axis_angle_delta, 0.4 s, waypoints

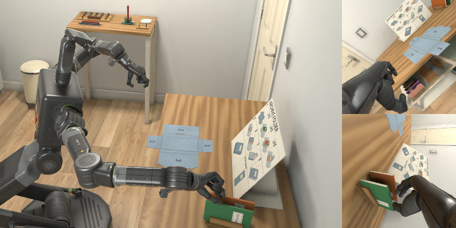R 536 -706 127, 63 -44 -64, 56 83 -2, 20, tips 15 29 124, 23 65 125, 6 64 125, -10 40 67, -21 39 60. L 455 117 153, 11 -7 -99, -81 57 -14, 35, tips 15 -12 111, 15 -81 112, 6 -44 74, -10 -40 66, -21 -39 60. Base. Camera 10 -1590 1098, 29 80 -53, 95 -32 5

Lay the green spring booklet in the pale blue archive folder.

right position: 2.2 -1.5 -3.1; rotation: 0.83 0.51 0.22 0.9; gripper: 1.9; thumb: 0.0 0.0 0.0; index: 0.1 0.0 0.0; middle: 0.0 0.0 0.0; ring: 0.0 0.0 0.0; little: 0.0 0.0 0.0
left position: 0.1 -0.1 -0.1; gripper: 3.5; thumb: -0.1 0.0 0.0; index: 0.0 0.0 0.1; middle: 0.0 0.0 0.0; ring: 0.0 0.0 0.0; little: 0.0 0.0 0.0
base: 0.0 0.0 0.0
